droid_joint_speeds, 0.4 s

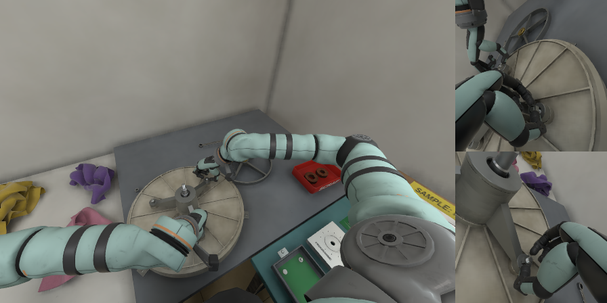R joints 51 67 -56 112 81 -56 28, 477 -191 68, 0 0 -100, 72 70 0, 11, tips 15 23 91, 15 56 91, 6 37 62. L joints 76 21 -83 120 63 -96 106, 319 -98 70, 0 1 -100, -76 65 1, 3, tips 15 -27 90, 17 -49 91, 6 -36 59. Torso joints 278. Base. Head -30 38. Camera 115 -45 561, 62 -39 -68, -49 -87 4

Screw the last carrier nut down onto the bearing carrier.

[0.00, 0.01, 0.00, 0.01, 0.01, 0.00, 0.00, 0.86, 0.000, 0.000, 0.000, 0.000, 0.000, 0.000, 0.000, 0.000, 0.000, 0.33, 0.31, -0.17, -0.41, 0.95, 1.86, -3.37, 1.00, 0.001, -0.003, 0.001, 0.000, 0.004, -0.001, 0.000, 0.000, -0.008, -0.002, 0.000, 0.000, 0.000, 0.00, 0.00]
